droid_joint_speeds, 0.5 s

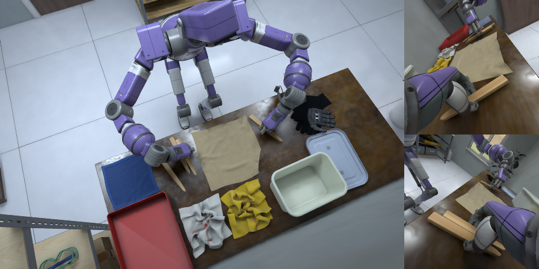R joints 94 50 -47 87 103 -90 -65, 525 -212 20, -1 1 -100, -11 99 1, 39, tips 15 21 124, 23 75 125, 6 76 125, -10 44 55. L joints 96 63 -58 103 96 -64 -31, 527 212 20, 1 -1 -100, -45 89 -1, 17, tips 15 -32 123, 23 -64 125, 7 -64 124, -10 -43 56. Torso joints 264. Base. Camera 883 -234 1200, -33 11 -94, 33 94 0

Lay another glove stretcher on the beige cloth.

[0.06, 0.06, -0.01, 0.14, -0.01, 0.11, 0.31, 0.75, 0.000, 0.000, 0.000, 0.000, 0.000, 0.000, 0.000, 0.000, 0.000, 0.000, 0.000, 0.000, 0.06, 0.02, 0.03, 0.02, 0.01, -0.06, 0.09, 0.97, 0.000, 0.000, 0.000, 0.000, 0.000, 0.000, 0.000, 0.000, 0.000, 0.000, 0.000, 0.000, 0.001, 0.000, 0.000, 0.000]
